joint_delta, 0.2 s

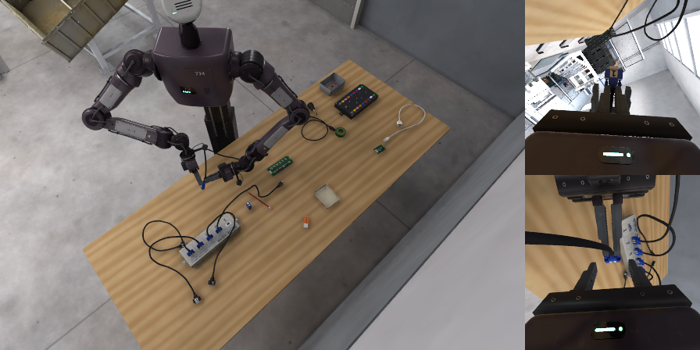R joints 47 46 -99 123 -11 -57 -6, 363 -26 201, 50 30 -81, 72 38 58, 58. L joints 9 46 -76 93 19 32 -6, 355 8 190, 46 -89 -2, 73 36 59, 8. Torso joints 940. Base. Camera 1025 340 1505, -47 -4 -88, -6 100 -2

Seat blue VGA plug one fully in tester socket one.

R498493504464496554492500 L500500500500500501500492 B500500500
